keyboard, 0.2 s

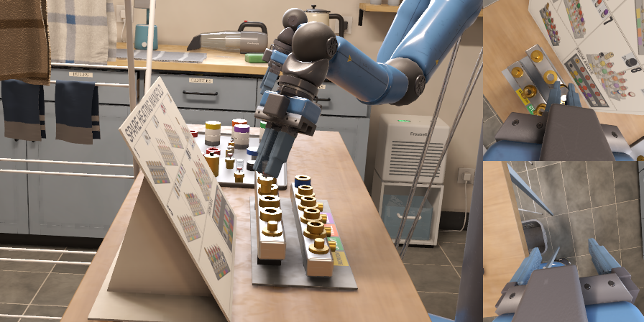R 92 385 2245, -34 94 0, 2 0 100, 94. L 59 332 1174, -32 89 -34, -73 0 68, 15. Base. Camera 1338, 1 27 96, 100 -5 0

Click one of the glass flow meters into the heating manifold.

L> d7 f9 s26 q2 x14
